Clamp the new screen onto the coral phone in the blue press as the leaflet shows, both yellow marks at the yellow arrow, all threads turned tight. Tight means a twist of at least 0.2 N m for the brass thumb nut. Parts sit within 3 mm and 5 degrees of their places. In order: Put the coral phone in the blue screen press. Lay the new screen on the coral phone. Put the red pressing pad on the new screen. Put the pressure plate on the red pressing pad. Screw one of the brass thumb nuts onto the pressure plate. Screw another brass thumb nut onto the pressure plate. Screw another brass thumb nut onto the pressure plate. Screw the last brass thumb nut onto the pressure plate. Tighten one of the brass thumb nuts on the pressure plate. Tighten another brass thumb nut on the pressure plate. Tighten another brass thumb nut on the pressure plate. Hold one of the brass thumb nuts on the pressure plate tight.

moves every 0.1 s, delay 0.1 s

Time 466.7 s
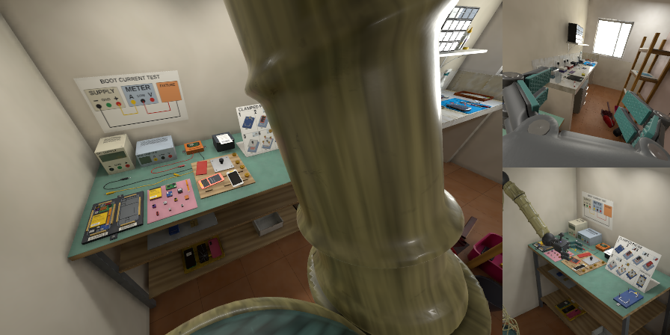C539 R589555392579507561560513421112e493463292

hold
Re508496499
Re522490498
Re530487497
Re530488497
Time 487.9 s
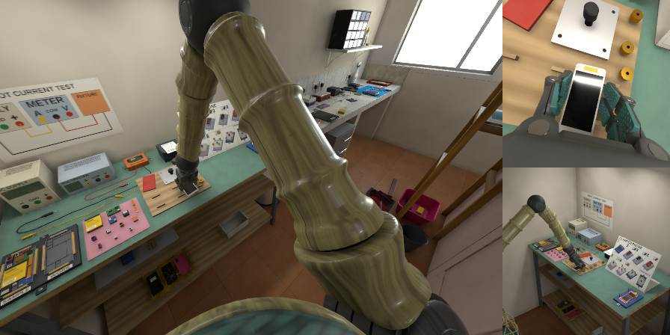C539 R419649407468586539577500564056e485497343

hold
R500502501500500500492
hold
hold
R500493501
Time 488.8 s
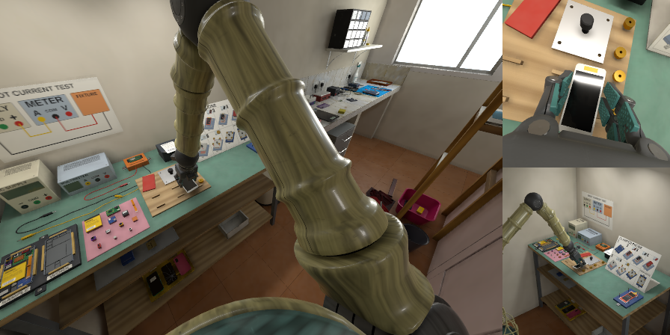C539 R422638410468586539577500564056e484490334

R533476530
R538485535
R540490536e527498517
R540495536e529501521
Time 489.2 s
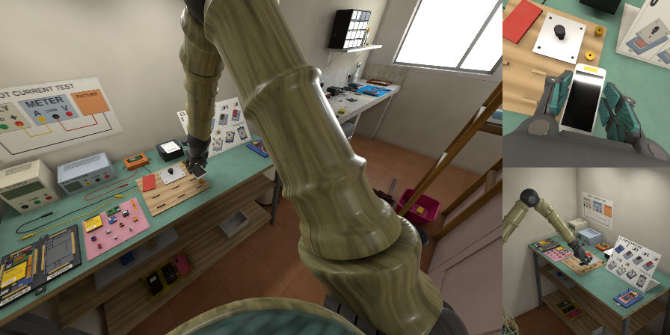C539 R436631422468586538577500564056e494486337

R540498536e528504521
R540499537
R540498536
R541498536501499499500
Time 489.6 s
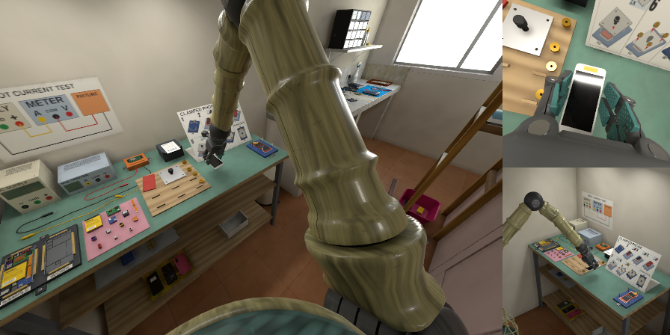C539 R454630438468587538577500564056e506489346

R540498536
R540499536
R540499536
R540498536
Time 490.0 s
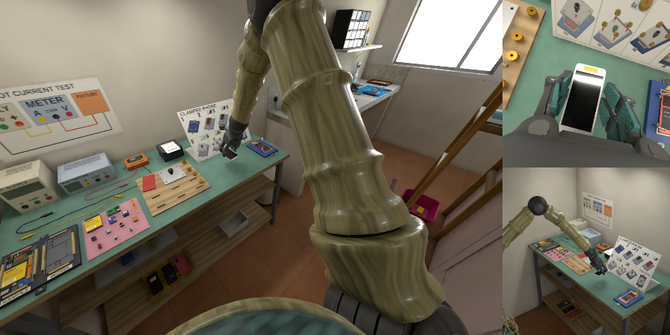C539 R472629454468587538576500565056e515493354

R540498536
R540499535
R541498536e524516518
R540499536e524518519
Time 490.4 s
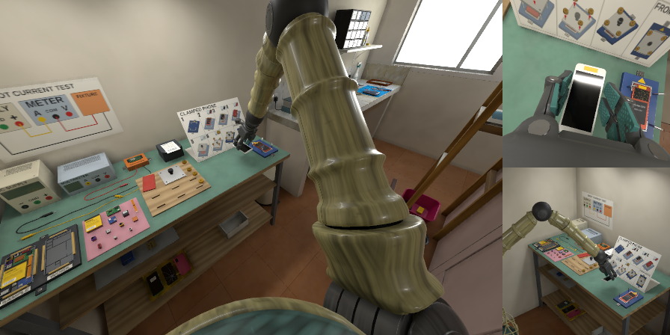C539 R490629471468587538576500565056e525499361

R541500536e521520518
R539501535e519522518
R538503534500500500500e518524518
R531505529e516523516
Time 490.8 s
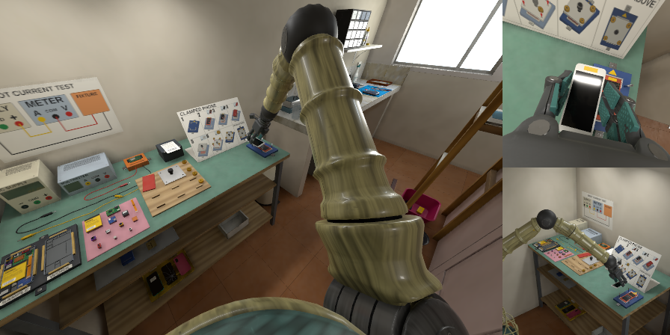C539 R508629487468587538576500565056e533509369

R525509523501500500500e513521514
R516512514
R507511506
R502506501
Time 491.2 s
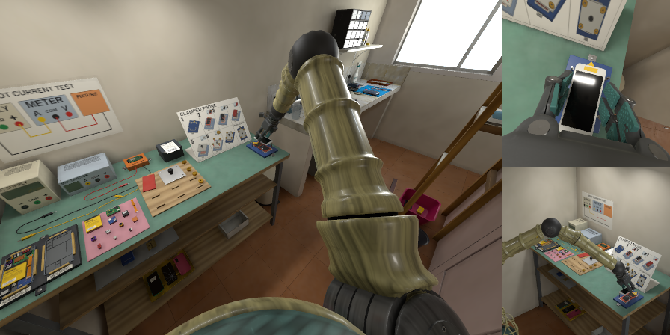C539 R518635496467587538576500565056e537517374

hold
hold
hold
R499500499
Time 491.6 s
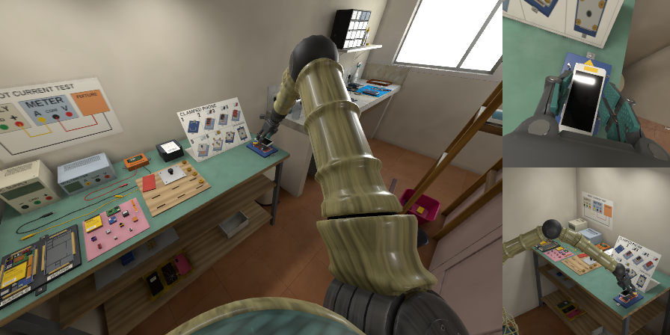C539 R518635496468586538576500565056e537517374

R499499499
hold
R499498499
R499499499
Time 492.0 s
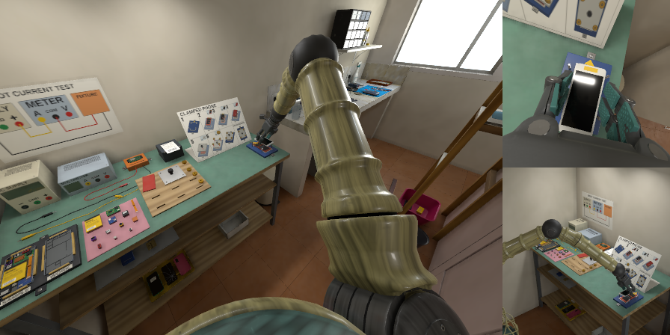C539 R518635496467586538576500565056e537517374

hold
R499500500
R497505502
R495510505
R494516506
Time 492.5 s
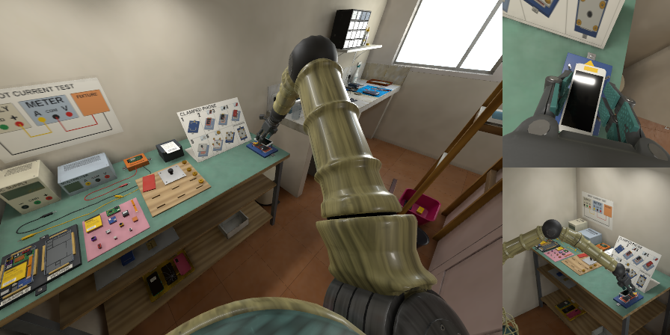C539 R517637496468587538576500565056e536520376

R495517505
R497515502
R499511500
R500508499
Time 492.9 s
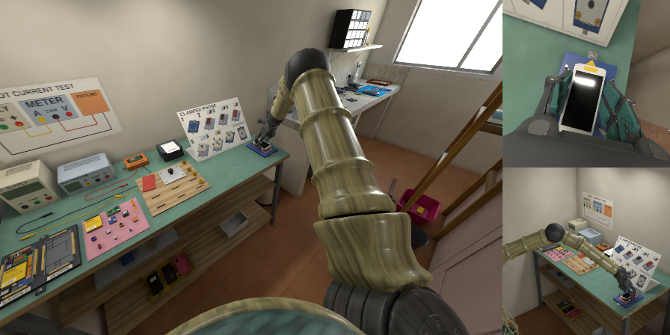C539 R515644498468587538576500565056e536525378

R500507499
hold
R499500500500500500510
R499500500500500500506
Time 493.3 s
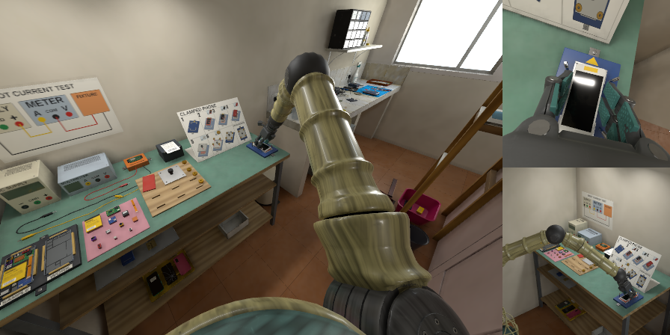C539 R515646498467587538576500565061e536527378

hold
R500499499
hold
hold
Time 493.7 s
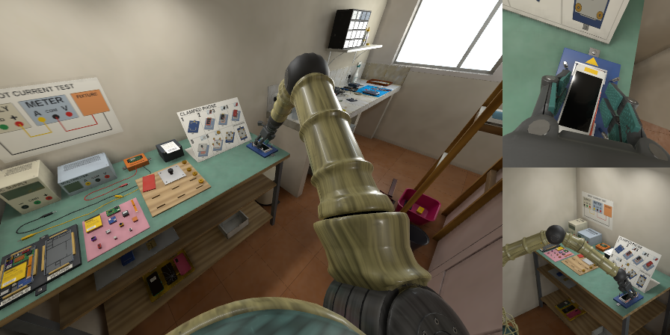C539 R516646498467586538576500565062e536527378

hold
R500496500
R500494499
R499495499500501500500
R499498499500502500500
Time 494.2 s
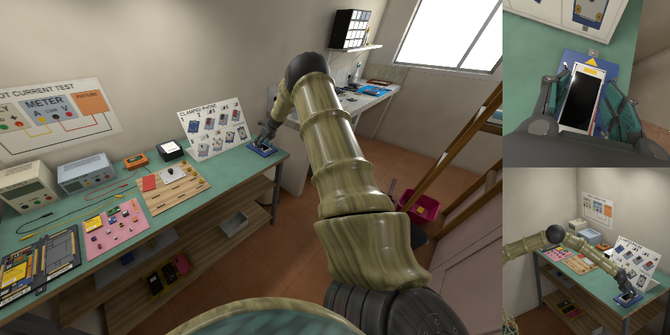C539 R515645498467586538576500565062e536525378

R499500499500503500500
R499500499500503500500
R499501499
R500502499
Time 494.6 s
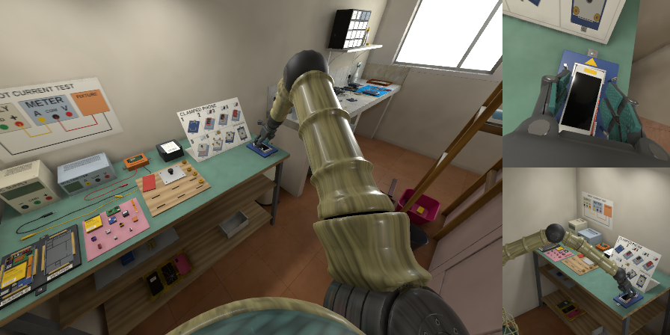C539 R515645498469586539579500562062e535525378

R500502500
R500501500
hold
R500499499500500500488
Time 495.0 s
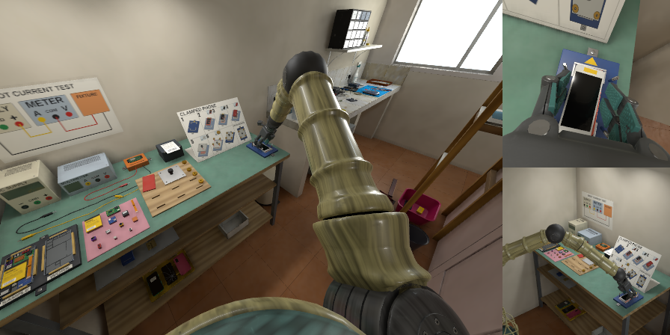C539 R515646498469586539579500562062e535526378

hold
hold
hold
hold
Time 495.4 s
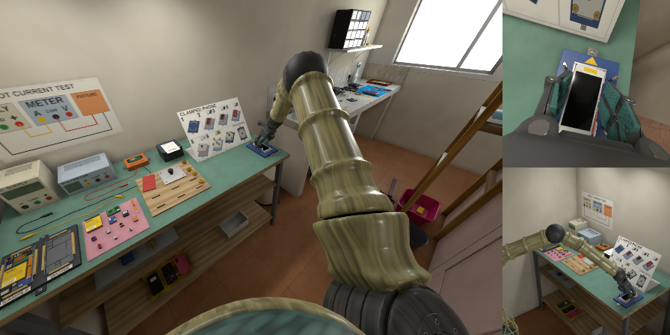C539 R515646498469586539579500562057e535526378

R499499500501500499492
hold
R499496499500500500500
R500493499
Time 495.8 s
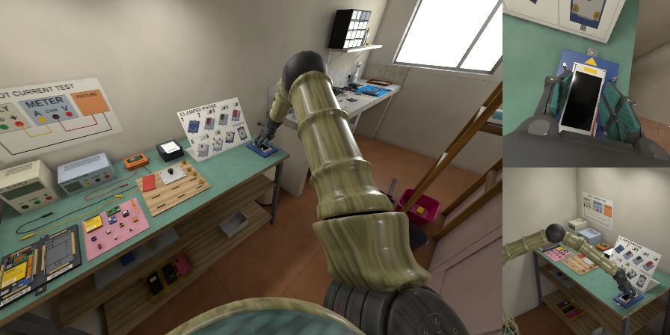C539 R515646498469586540579499562057e534525378

R500492499
R500493499
hold
hold
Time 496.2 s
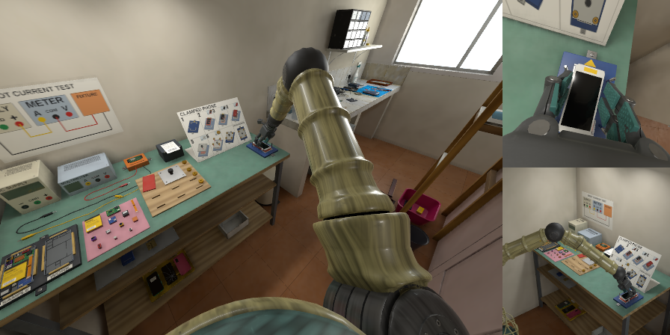C539 R515643498469586540579500562057e534524377

hold
hold
R500500500500498500500
R500502501500497500500
R501504501500497500500
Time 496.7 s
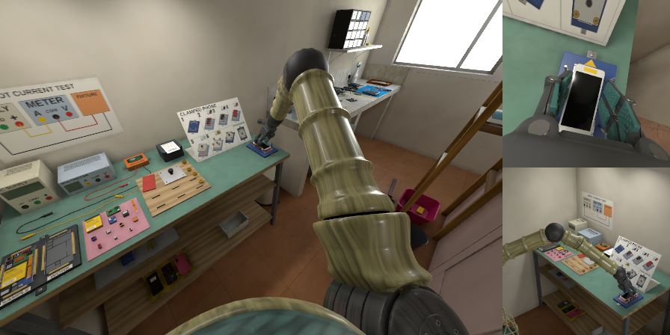C539 R516644498468587539577500564057e535525378

R500504501500497500500
R499504500
R499504499
R499503499
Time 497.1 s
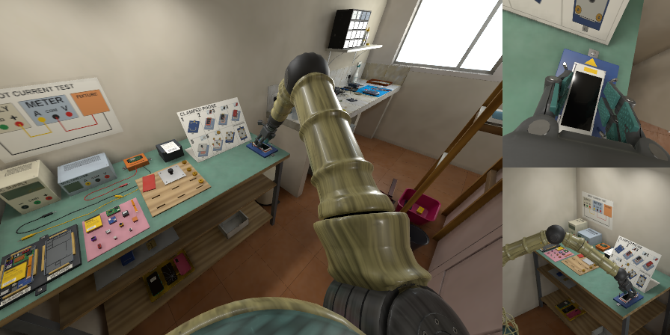C539 R516646499467587538575500566057e536527378

R499500499500500500510
R500500499500500500505
hold
hold
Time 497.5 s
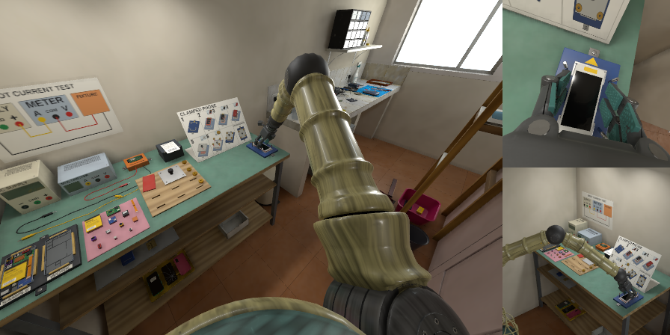C539 R516646499467587538575500566062e536527378

R499499500
hold
hold
hold
R500495499
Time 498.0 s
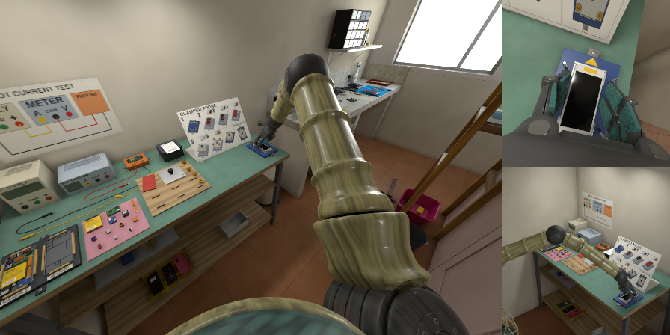C539 R516646499467587538575500566062e536527379

R500492499500500500474
R499493499
hold
R500500500
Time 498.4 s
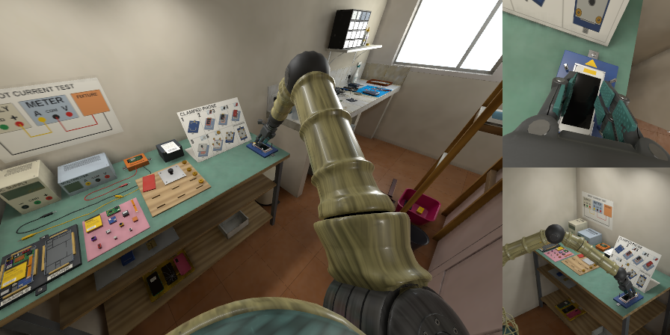C539 R515644499467587538575500566036e536526378

R500501500
R499503500
R499505500
R499506500
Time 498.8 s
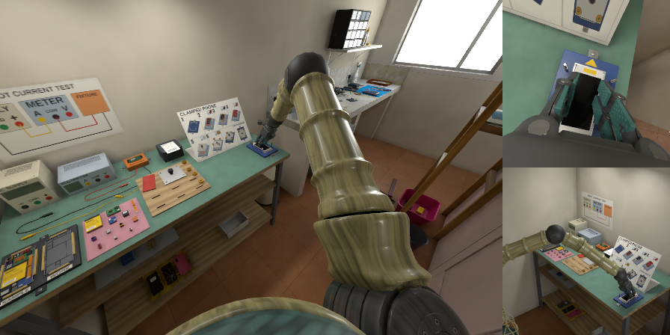C539 R515645499467587538575500566036e536527379

R499507501
R499508501
hold
hold
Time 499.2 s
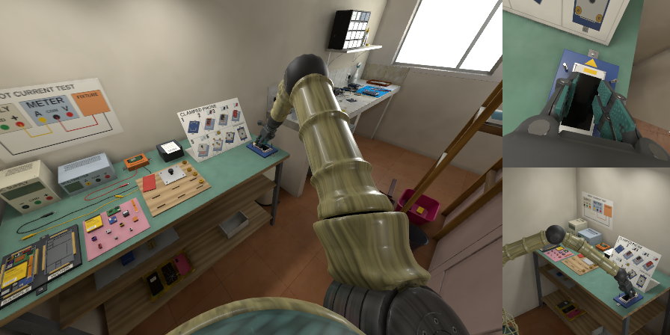C539 R515645500467587538575500566036e536527379

hold
R499511501
R498514501
R498514501
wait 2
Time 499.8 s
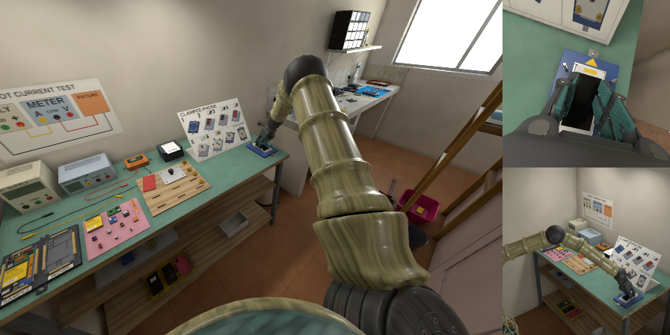C539 R515646500468587538575499566036e535528380

R499509501500500501508
R499505500
R499500500
R500494499
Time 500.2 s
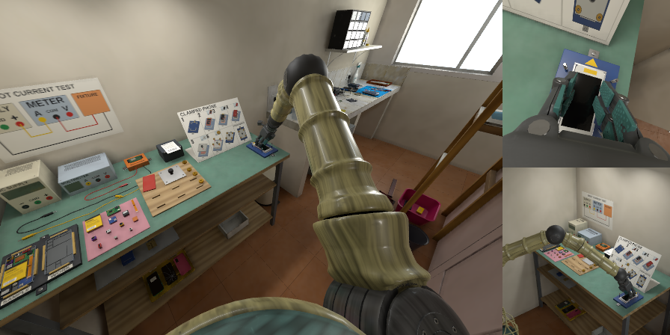C539 R515646499467587538575500566043e536527378

R500486498
R501479496
R499473488
R496471479500500500526
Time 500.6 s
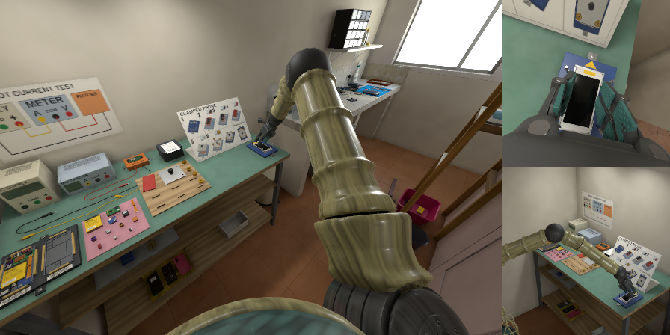C539 R516639497467586538575500566045e536520375

R490476466
R484484454500501500500
R481493449500502500500
R480499448500502499500
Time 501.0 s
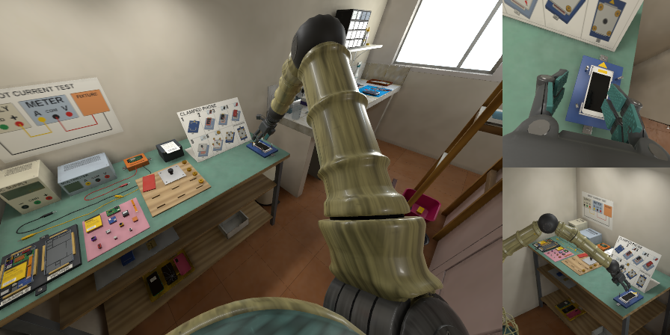C539 R511631481467586539576500565071e537503365

R480503449500502499500
R479505449499502500500
R477505449499502501500
R476505450
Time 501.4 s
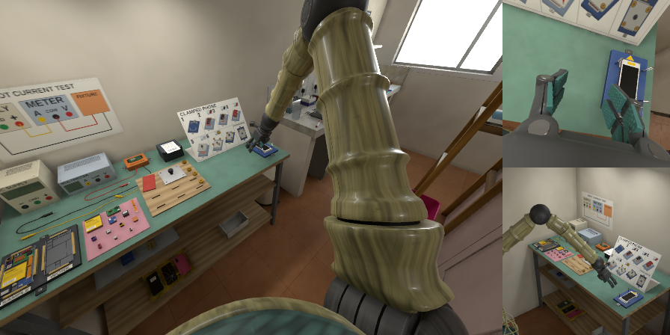C539 R502632459469586541579499562071e540492357

R474505452500501500500
R471504454500502500500
R468504454499502500500
R467503456499502500500
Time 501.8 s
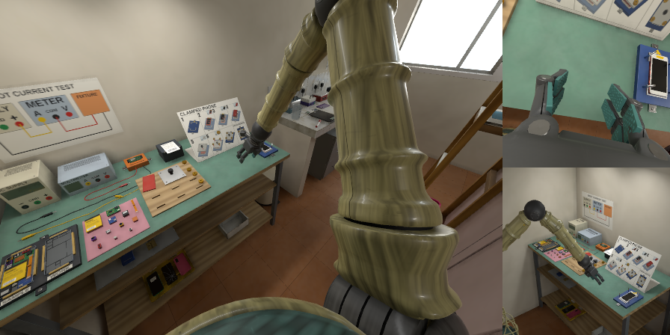C539 R489634438470586542580499559071e541487352

R465502458500502500500
R463501460500502501500e490496495
R461501462
R459501464500501500500
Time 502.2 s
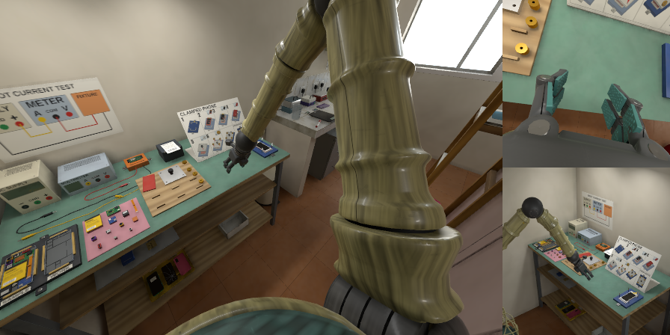C539 R474635419471585543582500557071e536484349

R457500466500502500500
R455500468500502501500
R453500473500502501500
R451500478500502500500e451499485
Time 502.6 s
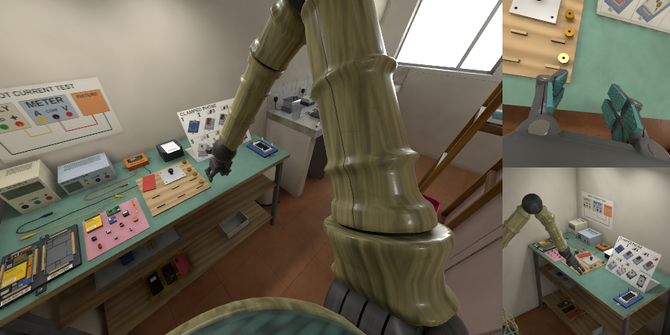C539 R454635404472585544584500554071e522483346

R448500483500502500500e445499480
R446500486e443502477
R448500492501501501500e442504473
R449500497501502501500e439506468
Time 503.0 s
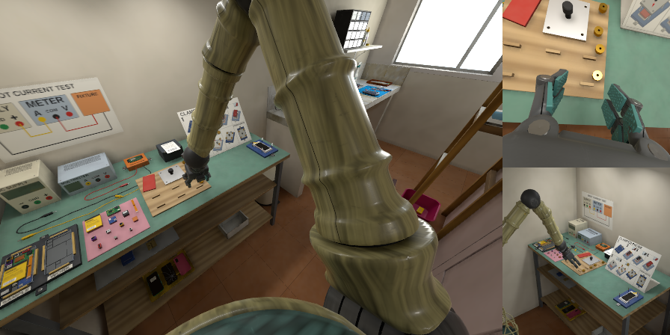C539 R431635398473585545586499552071e495484335

R448499502500502500500e448511474
R446499505500502500500e472517497
R447500509501502501500e489521517
R448501513500502501500e493525524
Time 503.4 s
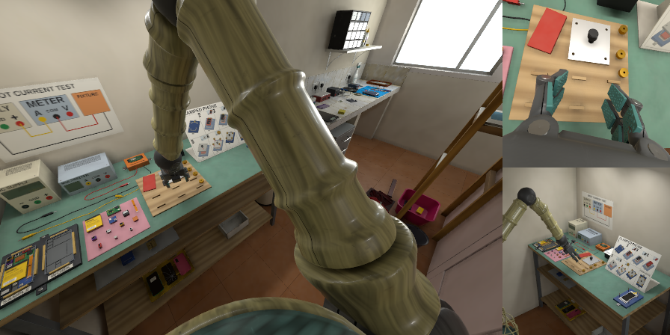C539 R408635399475585547587499549071e480491332

R447502514500502501500e490528522
R447503513501502501500e486531519
R452506514
R458510516501501501500
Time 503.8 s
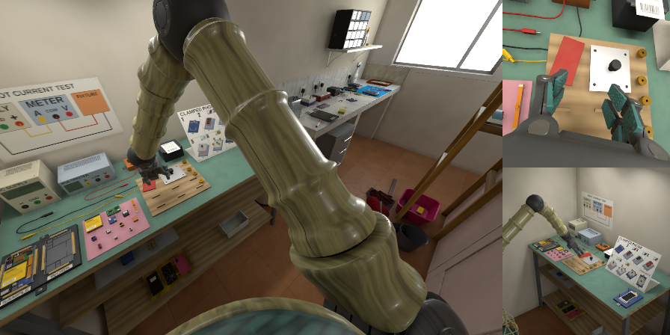C539 R384636404476584548589499546071e474505341

R466513516
R473515515501501501500
R484515513
R492513510
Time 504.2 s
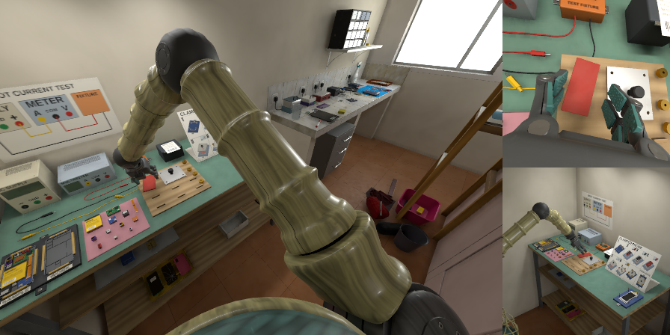C539 R370643410476584548589499545071e468518346

R497507506
R500502502
hold
hold
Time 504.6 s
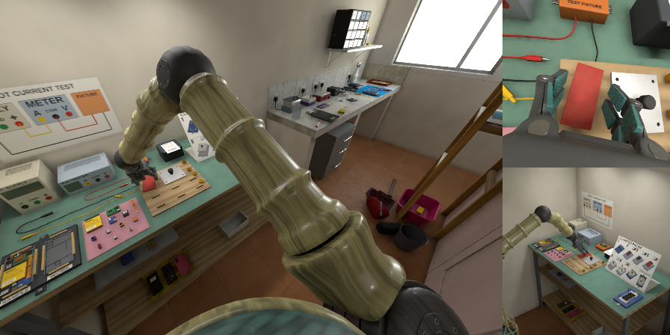C539 R368645413476584549589500545071e467521347

hold
hold
R500500500
R501500501
hold
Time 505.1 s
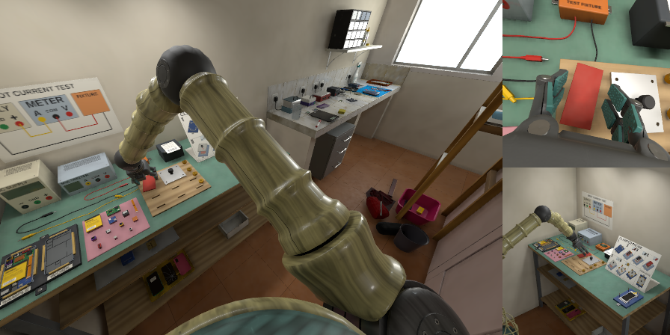C539 R369645413476584549589500545071e467521347

hold
hold
R499503501
R497507503
R497508504
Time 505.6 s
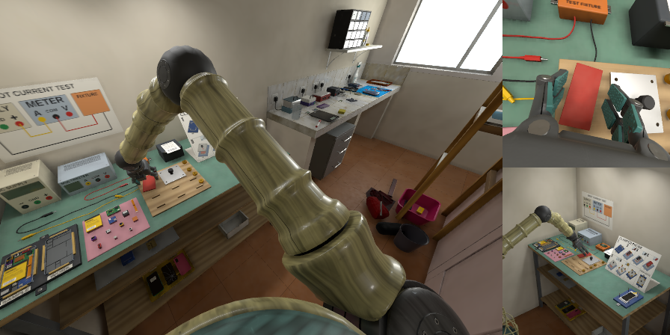C539 R368646413476584549589500545071e467522348

R498507503
hold
hold
hold
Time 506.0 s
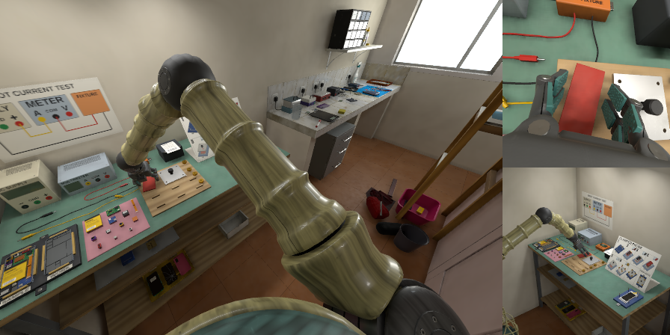C539 R368649414476584549589500545071e466524348

R500500500500500500480
hold
hold
hold
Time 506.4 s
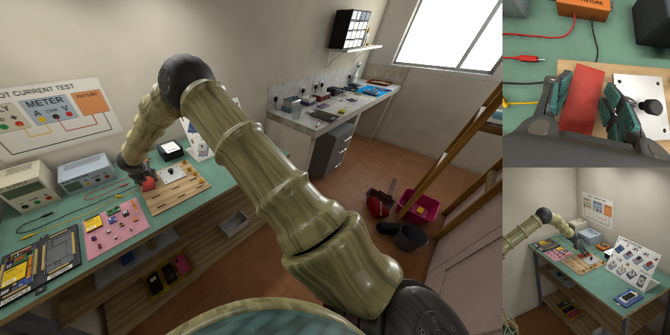C539 R368649415476584549589500545057e466524348

hold
R500500500500501501492
hold
R500500500500500500500
hold
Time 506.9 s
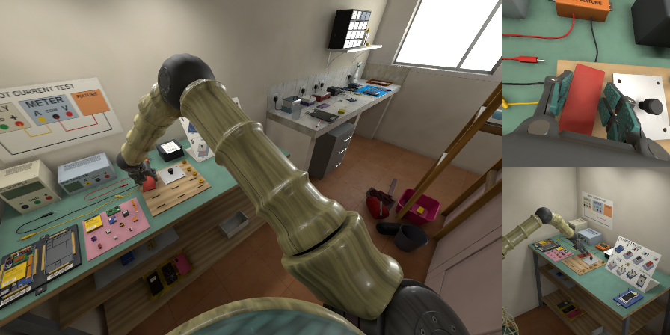C539 R368649415476584549590500544057e466524348

hold
R500491500
R501482500
R505472503e512482499
R512468506500499500500
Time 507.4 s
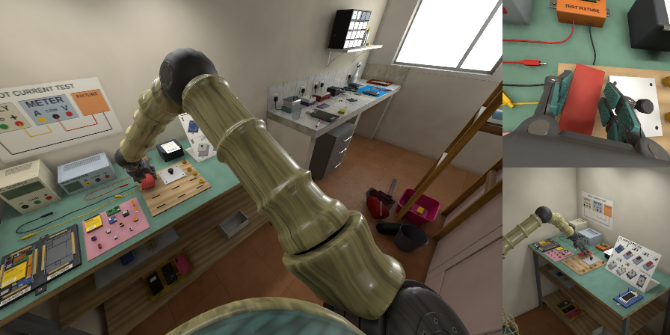C539 R369640416475584549589500545057e469520348

R524470513
R536477520500499500500
R542484524499498500500
R544489525499497500500
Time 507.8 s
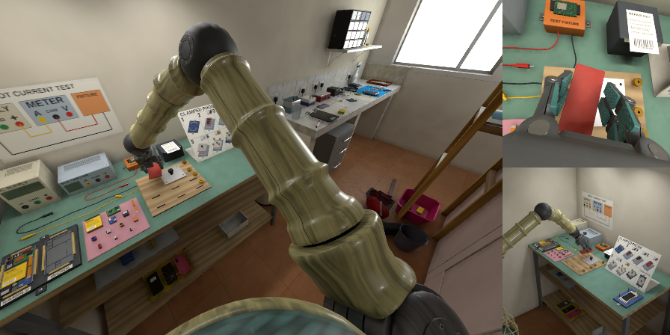C539 R383631423474584548588500547057e484511353

R544494525500497500500e536490514
R545497525
R544498524500498500500
R545499526500498499500
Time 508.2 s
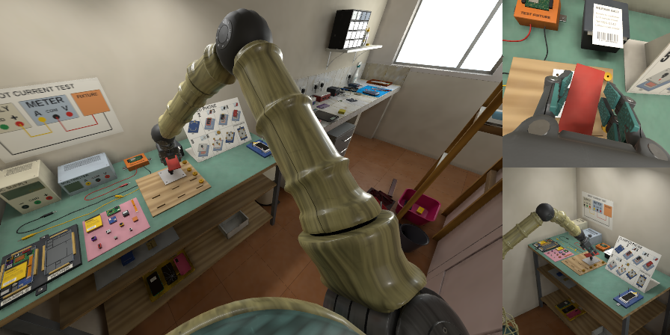C539 R403629434472584547587500550057e501507359

R545499526500498499500
R545498525500498500500e541501514
R545498524500497500500e543502513
R545498525e544505513
